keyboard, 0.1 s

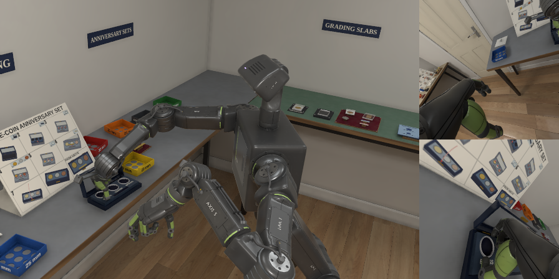R -351 916 1311, 13 99 10, -59 -1 81, 30, tips 16 16 107, 16 78 108, 6 44 68, -10 41 60, -22 41 54. L -106 742 888, 1 100 0, 99 -1 10, 77, tips 15 -1 125, 24 -93 125, 6 -93 126, -10 -40 66, -22 -39 60. Base. Camera 944, 3 45 89, 100 -6 0

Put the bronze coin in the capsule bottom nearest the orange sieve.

R> d6 r9 s3 x1 L> x1
